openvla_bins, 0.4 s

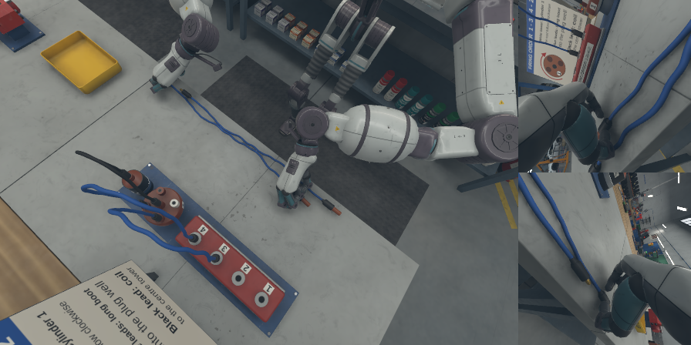R -347 -335 846, -51 -10 85, -64 71 -30, 13, tips 25 34 133, 26 82 135, 9 54 92. L 129 85 737, 37 66 65, 67 -68 30, 17, tips 24 -32 134, 25 -84 135, 9 -54 92. Base. Camera 719, 8 -33 -94

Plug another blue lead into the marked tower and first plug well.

128 130 134 128 128 128 29 128 128 128 128 128 128 128 128 128 126 132 135 128 128 128 36 128 127 128 128 128 128 128 128 128 128 128 128
